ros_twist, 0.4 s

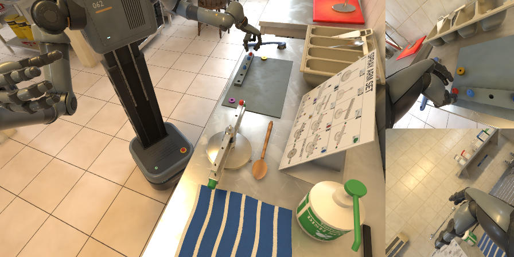R 547 -279 1349, 30 95 11, 93 -32 18, 96, tips 17 -13 122, 29 106 123, 6 107 125, -18 107 121. L 266 593 925, 8 -5 -100, -41 -91 1, 32, tips 16 -23 123, 26 -71 124, 6 -71 124, -13 -40 66. Base. Camera 955 -247 1529, -56 33 -76, 59 80 -9

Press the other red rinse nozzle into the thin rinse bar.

right_twist: {linear: {x: 0.000, y: 0.000, z: 0.000}, angular: {x: 0.00, y: 0.00, z: 0.00}}
right_gripper: {position: 0.096}
right_thumb: {thumb_x: 0.000, thumb_y: 0.000, thumb_z: 0.000}
right_index: {index_x: 0.000, index_y: 0.000, index_z: 0.000}
right_middle: {middle_x: 0.000, middle_y: 0.000, middle_z: 0.000}
right_ring: {ring_x: 0.000, ring_y: 0.000, ring_z: 0.000}
left_twist: {linear: {x: -0.003, y: 0.001, z: -0.024}, angular: {x: 0.00, y: 0.00, z: 0.01}}
left_gripper: {position: 0.032}
left_thumb: {thumb_x: 0.000, thumb_y: 0.000, thumb_z: 0.000}
left_index: {index_x: 0.000, index_y: 0.000, index_z: 0.000}
left_middle: {middle_x: 0.000, middle_y: 0.000, middle_z: 0.000}
left_ring: {ring_x: 0.000, ring_y: 0.000, ring_z: 0.000}
cmd_vel: {linear: {x: 0.000, y: 0.000}, angular: {z: 0.000}}
